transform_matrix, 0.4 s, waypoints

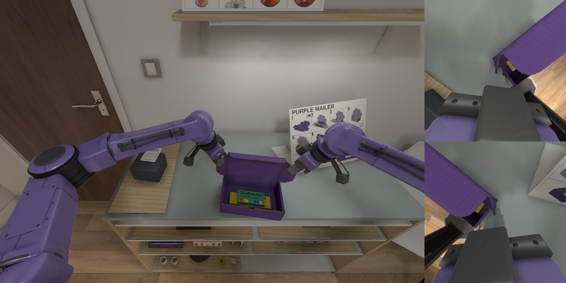R 595 -160 989, 22 30 -93, 81 -59 0, 2. L 569 103 988, 27 -26 -93, -69 -73 0, 2. Base. Head 14 41. Camera 131 21 1467, 74 19 -65, 24 -97 0
right matrix: 0.543 0.810 0.221 0.595 0.753 -0.586 0.300 -0.160 0.373 0.003 -0.928 0.989; gripper: 0.002
left matrix: 0.674 -0.686 0.274 0.569 -0.635 -0.728 -0.257 0.103 0.376 -0.001 -0.927 0.988; gripper: 0.002
base: 0.000 0.000 0.000
head: 0.247 0.707

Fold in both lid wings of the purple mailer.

right matrix: 0.903 0.240 0.357 0.580 0.221 -0.971 0.094 -0.137 0.369 -0.006 -0.929 0.988; gripper: 0.000
left matrix: 0.928 -0.049 0.370 0.560 -0.045 -0.999 -0.020 0.078 0.371 0.002 -0.929 0.988; gripper: 0.000
